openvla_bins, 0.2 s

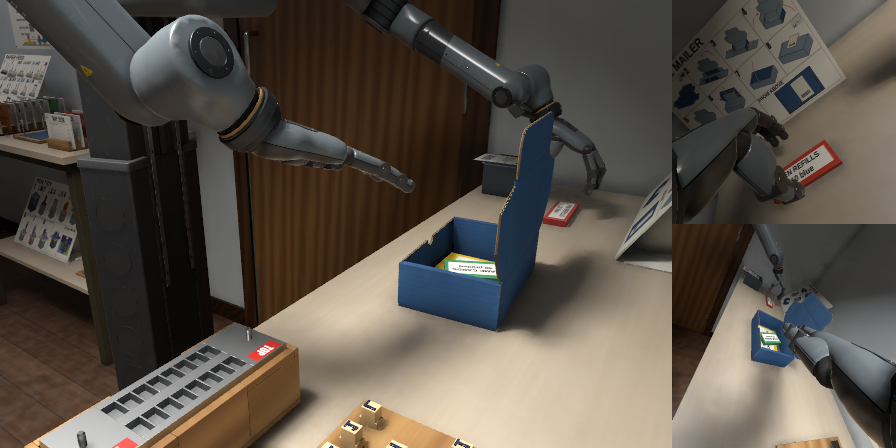R -18 -3 605, 15 89 42, 85 -34 41, 28, tips 58 103 74, 33 142 96, 6 153 101, -22 144 97. L 472 -80 1102, 1 94 34, -84 -18 51, 67, tips 17 -5 123, 27 -88 125, 6 -88 125, -16 -89 121. Base. Camera 376, -1 -94 -34

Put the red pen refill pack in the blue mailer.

128 128 128 128 128 128 76 128 128 128 128 128 128 128 128 128 128 128 128 125 151 141 128 128 128 178 128 128 128 128 128 128 128 128 128 128 128 128 128 128 128
